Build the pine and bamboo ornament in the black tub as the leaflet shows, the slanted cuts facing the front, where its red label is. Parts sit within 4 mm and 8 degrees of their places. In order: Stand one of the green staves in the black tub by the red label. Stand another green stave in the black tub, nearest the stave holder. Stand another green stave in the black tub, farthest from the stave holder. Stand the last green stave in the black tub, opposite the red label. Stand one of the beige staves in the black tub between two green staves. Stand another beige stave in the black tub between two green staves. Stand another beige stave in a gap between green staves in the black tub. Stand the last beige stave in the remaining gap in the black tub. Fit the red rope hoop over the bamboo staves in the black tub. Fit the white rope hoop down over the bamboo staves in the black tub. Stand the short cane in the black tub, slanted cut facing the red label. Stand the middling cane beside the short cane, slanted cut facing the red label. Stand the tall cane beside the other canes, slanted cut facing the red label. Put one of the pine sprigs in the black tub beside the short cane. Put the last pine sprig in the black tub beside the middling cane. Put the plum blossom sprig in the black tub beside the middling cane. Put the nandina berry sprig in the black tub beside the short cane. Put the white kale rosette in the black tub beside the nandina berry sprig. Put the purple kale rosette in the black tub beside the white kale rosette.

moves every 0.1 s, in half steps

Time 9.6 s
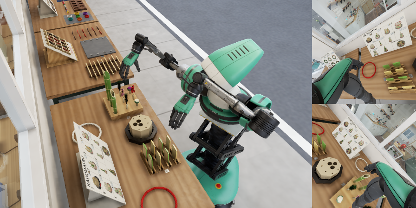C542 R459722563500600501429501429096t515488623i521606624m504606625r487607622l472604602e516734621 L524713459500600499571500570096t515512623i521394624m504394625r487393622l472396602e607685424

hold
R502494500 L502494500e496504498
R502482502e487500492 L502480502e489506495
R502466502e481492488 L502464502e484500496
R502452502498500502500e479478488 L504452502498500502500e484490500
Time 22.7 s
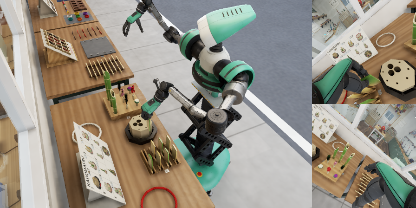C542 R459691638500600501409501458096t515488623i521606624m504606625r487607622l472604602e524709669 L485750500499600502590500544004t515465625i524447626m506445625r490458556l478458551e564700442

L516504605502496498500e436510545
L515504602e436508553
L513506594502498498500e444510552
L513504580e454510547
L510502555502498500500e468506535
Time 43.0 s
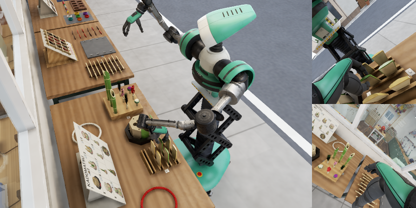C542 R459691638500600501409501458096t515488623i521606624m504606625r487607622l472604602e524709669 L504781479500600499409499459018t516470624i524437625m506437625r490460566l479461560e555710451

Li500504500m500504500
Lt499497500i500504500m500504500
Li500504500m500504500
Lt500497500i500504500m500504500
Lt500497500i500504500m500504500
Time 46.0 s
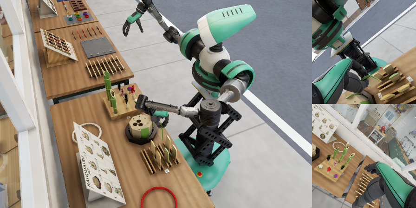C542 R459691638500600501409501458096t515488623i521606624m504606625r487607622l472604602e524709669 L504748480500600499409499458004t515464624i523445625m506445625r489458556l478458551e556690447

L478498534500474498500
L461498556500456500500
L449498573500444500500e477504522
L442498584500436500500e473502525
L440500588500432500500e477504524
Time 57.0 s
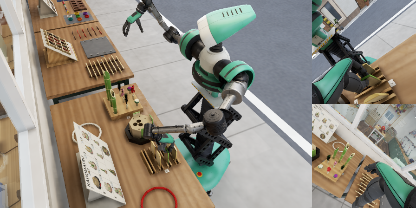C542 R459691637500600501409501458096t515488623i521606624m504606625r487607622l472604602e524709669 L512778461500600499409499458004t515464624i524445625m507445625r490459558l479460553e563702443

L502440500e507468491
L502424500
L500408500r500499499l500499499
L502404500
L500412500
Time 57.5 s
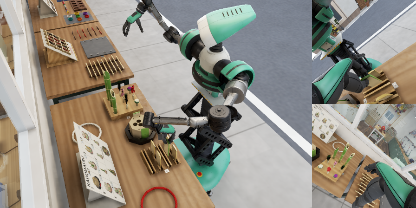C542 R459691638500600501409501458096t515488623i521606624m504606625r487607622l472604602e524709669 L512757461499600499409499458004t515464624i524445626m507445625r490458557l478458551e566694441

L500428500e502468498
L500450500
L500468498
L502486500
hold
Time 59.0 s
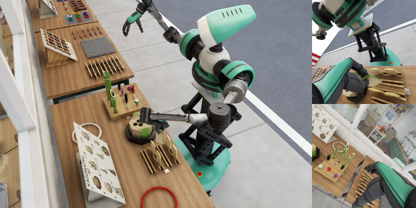C542 R459691637500600501409501458096t515488623i521606624m504606625r487607622l472604602e524709669 L502748470501600499447500415004t515463624i524445626m507445625r490458557l478458551e565690441

L451498543502420500500e511504493
L451500543502420502500e517502490
L451500543502420502500e517500490
L451500543502422502500e521492490
L451498543502422502500e515484494
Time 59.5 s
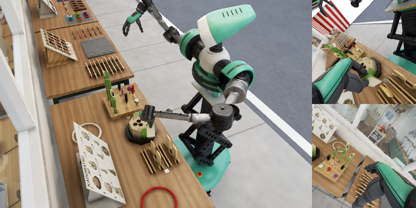C542 R459690637500600501409501458096t515488623i521606624m504606625r487607622l472604602e524709669 L487749482501600500521500402004t515463624i524445626m507445625r490458557l478458551e568690440

L451500543500420502500
L451500543500420502500
L451502543500420502500
L451502545500422502500e478452518
L453502543500424502500e467438528
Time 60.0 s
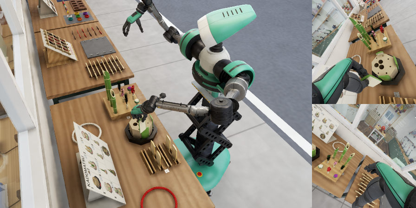C542 R459691637500600501409501458096t515488623i521606624m504606625r487607622l472604602e524709669 L475749493502600500579499439004t515463624i524445626m507445625r490458557l478458551e566683441

L455502541500428504500e457434541
L457500541500430502500e453452545
L457504541498430502500e446472550
L453502539498426502500
L451502539498422502500
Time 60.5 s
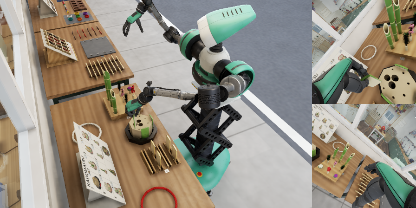C542 R459691638500600501409501458096t515488623i521606624m504606625r487607622l472604602e524709669 L464750502501600500600499491004t515463624i524445626m507445625r490458557l478458551e553672453

L453502539498426502500
L458502535498436502500
L469500529498452502500e455516555
L482500518498468502500e470520535
L491500507498482502500t503484494r499499499e486514519
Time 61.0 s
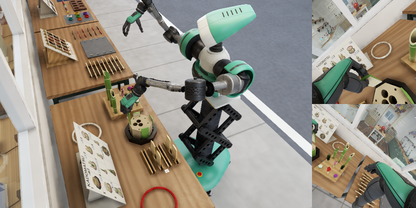C542 R459691638500600501409501458096t515488623i521606624m504606625r487607622l472604602e524709669 L455750510500600499591500541004t515463624i524445626m507445625r490458556l478458551e541675468

Le495506506
hold
hold
hold
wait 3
L500518500500504500500
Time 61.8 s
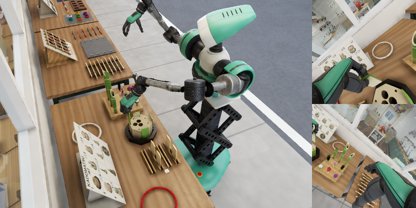C542 R459690638500600501409501458096t515488623i521606624m504606625r487607622l472604602e524709669 L454750510499600499590501543004t516463624i524445626m507445625r489457556l478458551e540676469

L498542500498506500500
L498566500
L500578500
L502578500e492558501
L504568502
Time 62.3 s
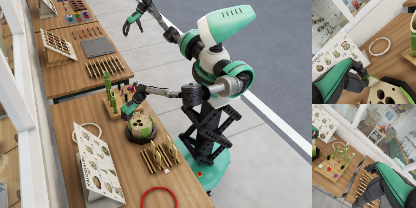C542 R459691638500600501409501458096t515488623i521606624m504606625r487607622l472604602e524709669 L454766510500600498592501540004t516463624i524445626m507445625r489457556l478458551e538686470

L506550501
L508536503
L504528502
L502528502e500526500
L500526500e502528498
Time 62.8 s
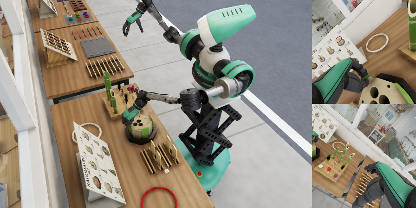C542 R459691638500600501409501458096t515488623i521606624m504606625r487607622l472604602e524709669 L455777511500600498592501540004t516463624i524445626m507445625r489457556l478458551e537693470

L500522498e502526498
L500512498e502516498
hold
hold
hold
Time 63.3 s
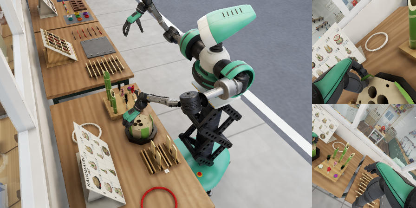C542 R459691638500600501409501458096t515488623i521606624m504606625r487607622l472604602e524709669 L455780511499600498592501540004t516463624i524445626m507445625r489457556l478458551e537697470

L500502500t502488496i498507497m499506498
Lt500496499i499503499m500502499
Lt500501500i500499500m500499500
Lt500501500i500499500
Lt500501500i500498500m500498500
Lt500502500i500498500m500497500
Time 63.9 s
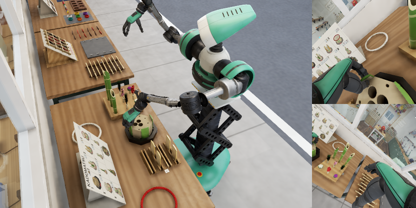C542 R459691638500600501409501458096t515488623i521606624m504606625r487607622l472604602e524709669 L455780511500600498592501540007t516465624i524443626m507443625r489457556l478458551e537697470

Lt500505500i500494500m500494500r500501501l500501501
Lt500506500r500501502l500500503
Lt499506500m499497500r500502506l500501504
Lt499505501r500501504
Lt499504501l501502504
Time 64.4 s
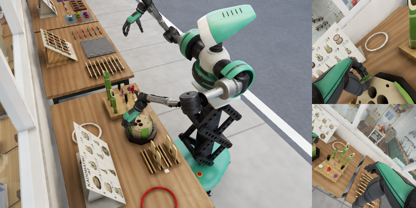C542 R459691638500600501409501458096t515488623i521606624m504606625r487607622l472604602e524709669 L455780511500600498592501540019t515471624i524437626m506437625r490459561l478460555e537697470

Lr501502503
Lr501502503l501501503
Lr500501503
Ll501500502
L500498500t500505500i500497500m500496500r500499501
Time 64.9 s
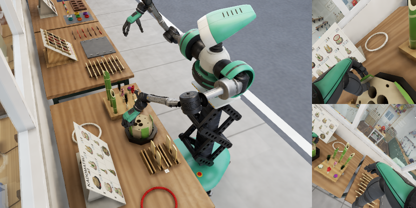C542 R459691638500600501409501458096t515488623i521606624m504606625r487607622l472604602e524709669 L455780511500600498592501540020t515472624i524437626m506437625r490461565l479461559e537697470

L500482500t500507500i500496500m500495500r500499501
L502462498t500505500r500499501
L514446487t500498500
L529444473
L548460451e541464440
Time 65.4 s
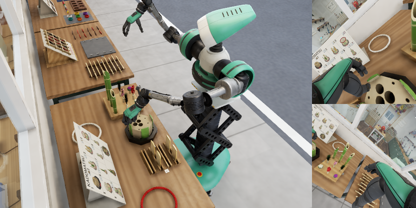C542 R459691638500600501409501458096t515488623i521606624m504606625r487607622l472604602e524709669 L459769507499600498592502540027t515475624i524433626m506432625r490460566l479461560e540692465

L566482433e557472428
L575496424502498498500e565480427
L577498422e570484431
L577498424e576488436
L577498424e583492439
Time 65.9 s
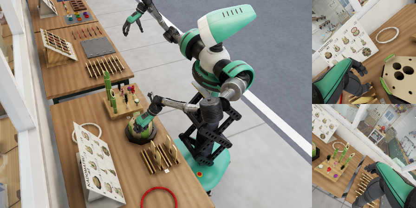C542 R459690638500600501409501458096t515488623i521606624m504606625r487607622l472604602e524709669 L478768488499600499591501541026t515474624i524433626m506432625r490460566l479461560e557686447

L575500426500498498500e585494445
L570504430e582498455
L554520446e562508469
L534530464502500498500e542512481
L520538484e517516492
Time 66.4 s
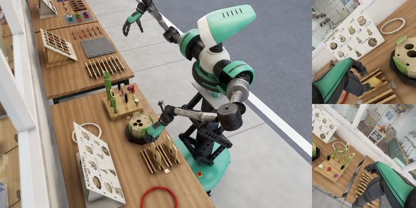C542 R459690637500600501409501458096t515488623i521606624m504606625r487607622l472604602e524709669 L492772474500600500591500542026t515474624i524433626m506432625r490460566l479461560e575687437

L505526494e502510498
L500516500e492506503
L500506500
L500500500
hold
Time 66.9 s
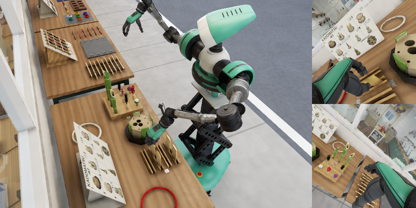C542 R459691637500600501409501458096t515488623i521606624m504606625r487607622l472604602e524709669 L492775474500600500591500542026t515474624i524433626m506432625r490460566l479461560e575688436

hold
hold
hold
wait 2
L500514500
L500526500
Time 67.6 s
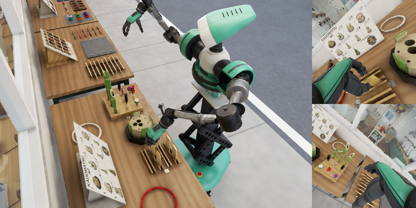C542 R459690638500600501409501458096t515488623i521606624m504606625r487607622l472604602e524709669 L492777474501600500591500542026t515474624i524433626m506432625r490460566l479461560e575689437

L500530500
L500524500
L500514500
hold
hold
hold
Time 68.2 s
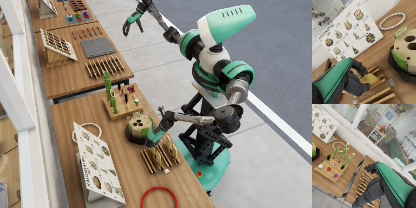C542 R459690638500600501409501458096t515488623i521606624m504606625r487607622l472604602e524709669 L492781474500600500591500542026t515474624i524433626m506432625r490460566l479461560e573692437

Lt500494500i500506500m500505500
hold
Lt500495500i500507500m500505500
Lt500495500i500507500m500505500
Lt500495500i500507500m500505500
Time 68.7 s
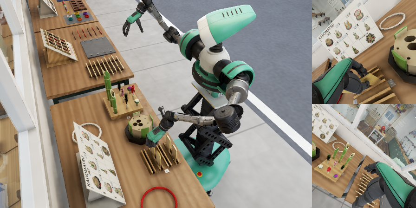C542 R459691638500600501409501458096t515488623i521606624m504606625r487607622l472604602e524709669 L492781474500600500591500542011t515467625i524443626m506440625r490460566l479461560e573692437

Lt500495500i500507499m500505500
Lt500495500i500506499m500505500
Lt500500499i500502499m500505500
Lt500495498i499503499m500501499
Lt501488496i498506498m500503498r500500498l500500498
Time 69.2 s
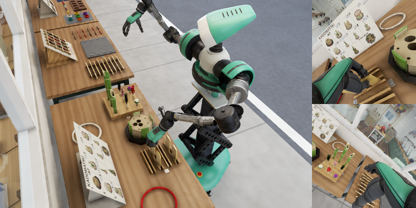C542 R459691638500600501409501458096t515488623i521606624m504606625r487607622l472604602e524709669 L492781474500600500591500542006t515466625i524446626m506444625r490460566l479461560e573692437

Lt502481494i498508497m500505497r500500497l500500497
Lt502480493i497510496m499508496r500500497l501500497
Lr500500497l501500497
Lt502482494r500500497
Lr500500497l500500498
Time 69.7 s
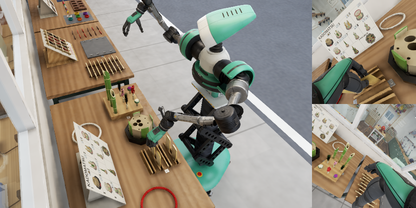C542 R459691638500600501409501458096t515488623i521606624m504606625r487607622l472604602e524709669 L492781474500600500591500542004t514464624i523446626m506444625r490460561l479461555e573692437

Lr500500497l500500498
hold
L500490500r500499498l500499498
L500474500
L500450500
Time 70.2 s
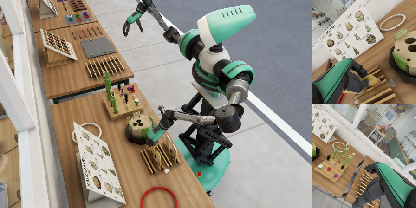C542 R459691637500600501409501458096t515488623i521606624m504606625r487607622l472604602e524709669 L492778474500600500591500542004t514464624i523446626m506444625r491459558l479460553e574691437

L502430500r499499499l500499499e514464498
L500414500e523456495
L500404500e523456497
L500408500r500499499l500499499e521464496
L502422500e520472498
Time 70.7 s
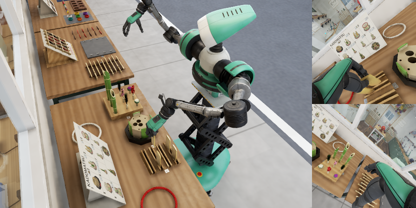C542 R459691638500600501409501458096t515488623i521606624m504606625r487607622l472604602e524710669 L492756474500600500591500542004t514464624i523446626m506444625r490458557l478458551e580681436

L500436500e516472500
L500460500e508482501
L500478500
L500490500
hold
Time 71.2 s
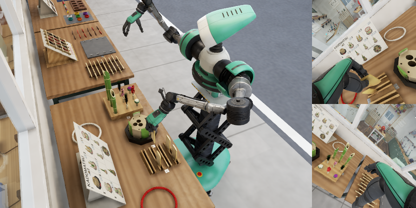C542 R459690638500600501409501458096t515488623i521606624m504606625r487607622l472604602e524709669 L492748474500600500591500542004t514464624i523446626m506444625r490458556l478458551e582677436

hold
L494498519500492500500
L485498543500484500500
L474498570500474500500
L468498587500466500500e395488555
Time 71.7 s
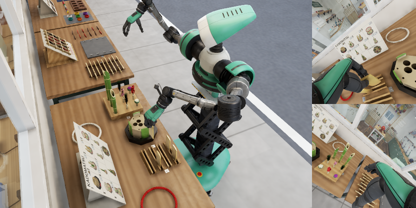C542 R459690637500600501409501458096t515488623i521606624m504606625r487607622l472604602e524709669 L489748484500600500584500554004t514464624i523446626m506444625r490458556l478458551e573676439

L466498603500460500500e383486573
L466498607500458500500e386494586
L471498609500458500500e394498597
L477504610500458500500
L479502610500458502500
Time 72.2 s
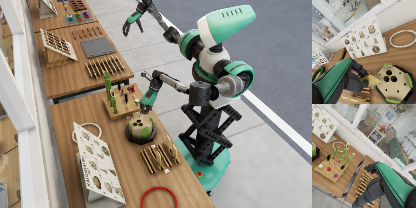C542 R459691638500600501409501458096t515488623i521606624m504606625r487607622l472604602e524709669 L481748512500600500559500581004t514464624i523446626m506444625r490458556l478458551e545675462

L483504611500460502500
L488506607502462500500
L491508598502464500500e454546599
L498510572500472502500e472554569
L503512543500482502500e485548541
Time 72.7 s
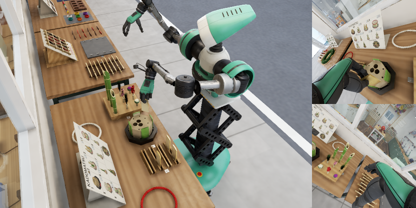C542 R459691638500600501409501458096t515488623i521606624m504606625r487607622l472604602e524709669 L479750535498600500532500595004t514464624i523446626m506444625r490458556l478458551e531685487

L504508517e494530515
L502502504e497514506
Le500502500
L500500500500500500500
hold
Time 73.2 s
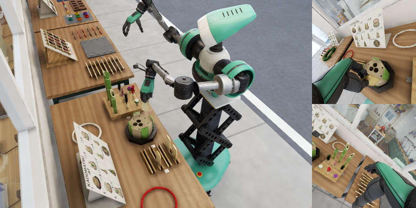C542 R459690638500600501409501458096t515488623i521606624m504606625r487607622l472604602e524709669 L479750537498600500529500596004t514464624i523446626m506444625r490458556l478458551e530689489

hold
L500498500
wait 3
L500520500e500520498
L500542500e498546504
L500566500e502568502
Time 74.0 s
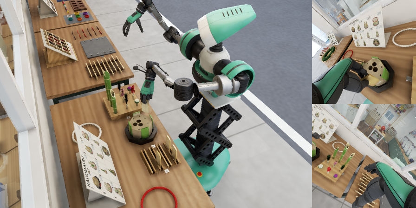C542 R459691638500600501409501458096t515488623i521606624m504606625r487607622l472604602e524709669 L479755537498600500530500596004t514464624i523446626m506444625r490458556l478458551e530693489

L498578500500500502500e506578505
L500576498e509574505
L500564496e510562503
L499544494e510544499
L497534494e508532501
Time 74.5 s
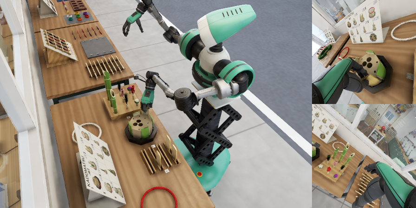C542 R459691638500600501409501458096t515488623i521606624m504606625r487607622l472604602e524709669 L479772536498600500530500596004t514464624i523446626m506444625r490458556l478458551e532710490

L496528496e506520503
L500530498e506524505
L502526500e507528505
L502522500e507526505
L500512500e504514504
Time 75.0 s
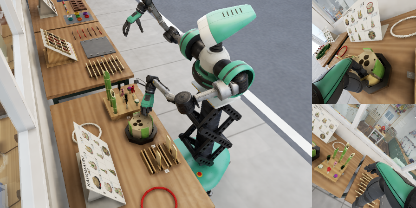C542 R459690638500600501409501458096t515488623i521606624m504606625r487607622l472604602e524709669 L478779536498600500529501596004t514464624i523446626m506444625r490458556l478458551e534716491

L500504500
Lt501483494r500499499
hold
Lt501487496i499508497m500506497
Lt501496499i500503499m500502499r500500501
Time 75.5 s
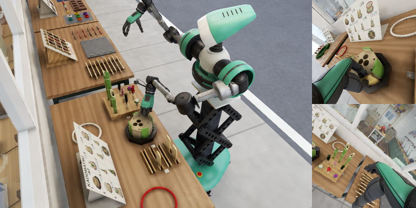C542 R459691638500600501409501458096t515488623i521606624m504606625r487607622l472604602e524709669 L478779536498600500530501596004t514464624i523446626m506444625r490457556l478458551e534717491

Lt500501500i500499500m500499500r500501501
Lt500501500i499498500m500499500
Lt500501500i499498500m500498500
Lt500502500i500498500m500498500
Lt501505500i500493500m500495500r500500501l500501501
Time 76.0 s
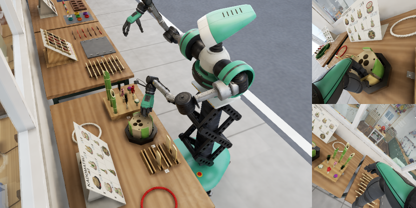C542 R459691638500600501409501458096t515488623i521606624m504606625r487607622l472604602e524709669 L478779536498600500530501596009t514467625i523443626m506441625r490458557l478458551e534717491

Lt501504500r500501504
Lt501501500r500501503l501502505
Lr500501506l501501503
Lr500501505l501502503
Lr500500504l501501503
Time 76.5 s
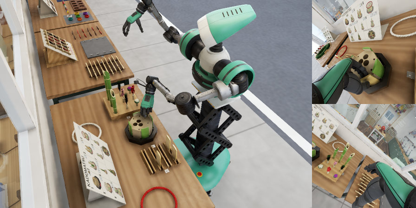C542 R459691638500600501409501458096t515488623i521606624m504606625r487607622l472604602e524709669 L478779536498600500530501596017t515469625i523437626m506437625r490460563l479461555e534717491

Lr500500502
Lr500500502l500500502
hold
L500496500t500502500i501499500m500498500l500500501
L500480500t500505500i501496500m500495500l500500501
L502460496m500496500
